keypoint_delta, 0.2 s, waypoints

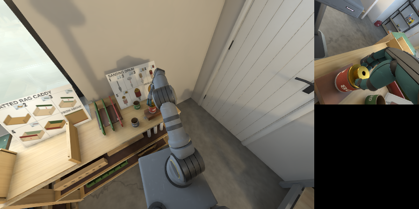R -36 586 501, 0 100 0, -58 0 -82, 27, tips 13 19 105, 20 59 105, 6 58 105. Base. Camera 727, 0 77 64, 100 0 0

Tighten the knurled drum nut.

R500499500495501484505501514t501513496i499494498m499495498 B500500500
